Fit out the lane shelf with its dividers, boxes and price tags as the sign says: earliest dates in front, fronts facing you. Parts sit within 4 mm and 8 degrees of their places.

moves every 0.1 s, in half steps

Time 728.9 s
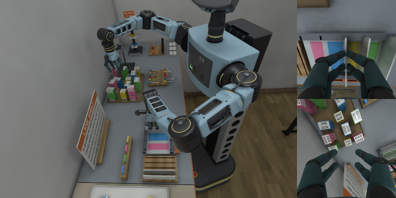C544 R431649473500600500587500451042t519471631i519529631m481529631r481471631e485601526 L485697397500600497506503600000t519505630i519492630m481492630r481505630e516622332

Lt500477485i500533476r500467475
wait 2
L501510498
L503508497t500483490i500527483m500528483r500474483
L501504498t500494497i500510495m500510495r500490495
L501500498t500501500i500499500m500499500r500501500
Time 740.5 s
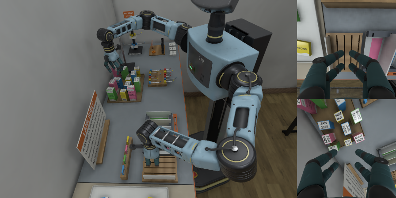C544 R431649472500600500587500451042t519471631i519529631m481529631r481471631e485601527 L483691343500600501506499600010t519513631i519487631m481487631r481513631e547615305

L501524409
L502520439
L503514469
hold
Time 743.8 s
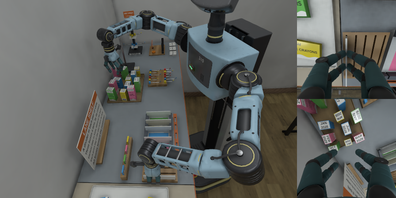C544 R431649472500600500587500451042t519471631i519529631m481529631r481471631e485601527 L483700331500600500506500600000t519506630i519493630m481493630r481506630e550617304

L502484501
L502464504
L502446510
L502434531
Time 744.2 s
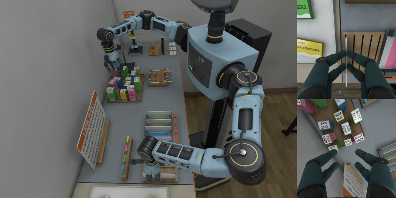C544 R431649472500600500587500451042t519471631i519529631m481529631r481471631e485601527 L483694332500600500506500600000t519506630i519493630m481493630r481506630e551615304

L502434557
L499446591
L499460618
L499474633e429492531
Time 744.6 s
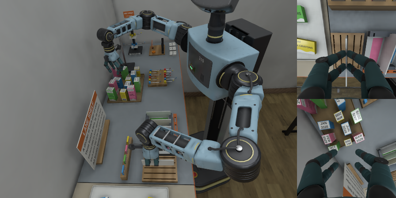C544 R431649472500600500587500451042t519471631i519529631m481529631r481471631e485601527 L483686343500600500506500600000t519506630i519493630m481493630r481506630e547613305

L500486635
L502504615
L501518591
L503528558
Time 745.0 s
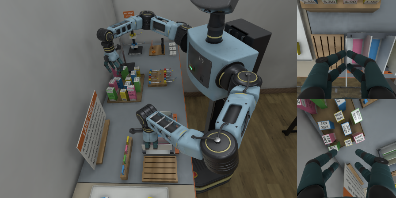C544 R431649473500600500587500451042t519471631i519529631m481529631r481471631e485601526 L482687364500600499506501600000t519506630i519493630m481493630r481506630e536613311

L504530530
L504522511
hold
hold
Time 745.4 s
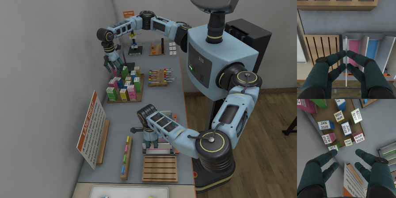C544 R431649472500600500587500451042t519471631i519529631m481529631r481471631e485601526 L483690366500600500506500600000t519506630i519493630m481493630r481506630e533615312

L503502500
hold
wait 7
L501502498
L501504498
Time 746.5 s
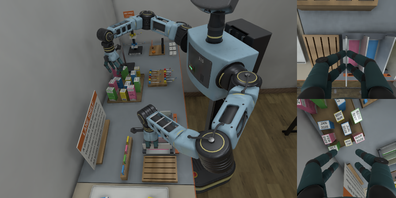C544 R431649472500600500587500451042t519471631i519529631m481529631r481471631e485601526 L483690366500600500506500600000t519506630i519493630m481493630r481506630e533615312

L503508500
L503512500
L503516500500502500500t500478487i500533475
L503516500
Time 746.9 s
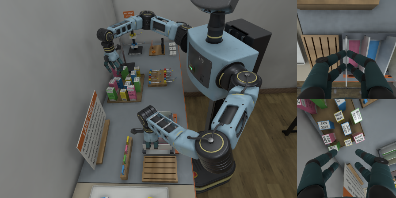C544 R431649472500600500587500451042t519471631i519529631m481529631r481471631e485601526 L483692366500600500506500600000t519506630i519493630m481493630r481506630e533616313

L503516500
hold
hold
hold
